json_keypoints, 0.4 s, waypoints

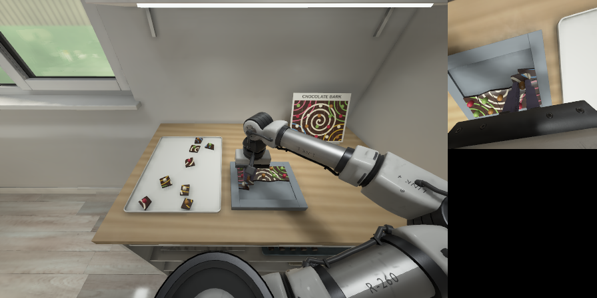R 584 -153 82, 0 1 -100, 17 99 1, 13. Base. Head -8 42. Camera 253 -12 534, 74 -10 -67, -14 -99 0
{"arm": {"points": [583.6, -154.2, 201.5, 581.0, -169.5, 81.4, 586.5, -136.7, 81.7]}, "base": [0.0, 0.0, 0.000], "head": [-0.142, 0.733]}

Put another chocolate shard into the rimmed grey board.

{"arm": {"points": [577.9, -178.8, 199.5, 573.8, -191.5, 79.4, 582.6, -164.6, 79.6]}, "base": [-0.2, 0.0, 0.000]}
